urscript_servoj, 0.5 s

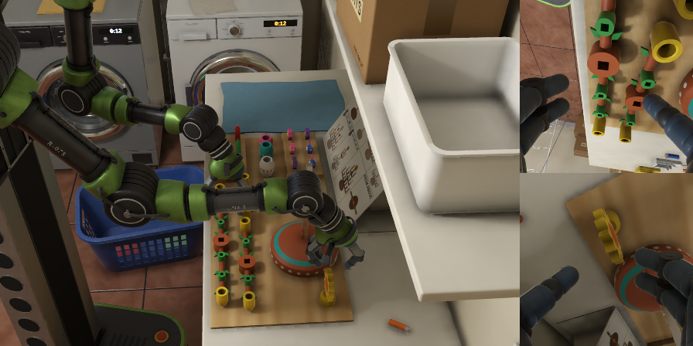R joints -10 30 66 -5 -55 -160, 710 -94 168, 1 15 -99, -100 9 0, 48, tips 0 -33 145, 12 32 146, -12 32 146. L joints -14 -17 113 2 -55 -145, 418 77 118, 1 -42 -91, 97 21 -9, 63, tips 0 41 146, 12 -40 147, -12 -40 147. Torso joints 816. Base. Camera 707 -1022 1233, -13 74 -66, 99 17 0
servoj([-0.1801, 0.5172, 1.1602, -0.0787, -0.9678, -2.7926]) # right
rq_move(159) # right
set_thumb([0.000, -0.033, 0.145]) # right
set_index([0.012, 0.032, 0.146]) # right
set_middle([-0.012, 0.032, 0.146]) # right
servoj([-0.2380, -0.2945, 1.9725, 0.0429, -0.9514, -2.5286]) # left
rq_move(127) # left
set_thumb([0.000, 0.041, 0.146]) # left
set_index([0.012, -0.040, 0.147]) # left
set_middle([-0.012, -0.040, 0.147]) # left
set_torso([0.816])
set_base([0.000, 0.000, 0.0000])

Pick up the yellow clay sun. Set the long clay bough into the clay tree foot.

servoj([-0.1796, 0.5120, 1.1683, -0.0769, -0.9704, -2.7941]) # right
rq_move(157) # right
set_thumb([0.000, -0.034, 0.146]) # right
set_index([0.012, 0.032, 0.147]) # right
set_middle([-0.012, 0.032, 0.147]) # right
servoj([-0.2452, -0.2939, 1.9652, 0.0575, -0.9372, -2.5438]) # left
rq_move(126) # left
set_index([0.012, -0.040, 0.146]) # left
set_middle([-0.012, -0.040, 0.146]) # left
set_base([0.000, 0.000, 0.0001])
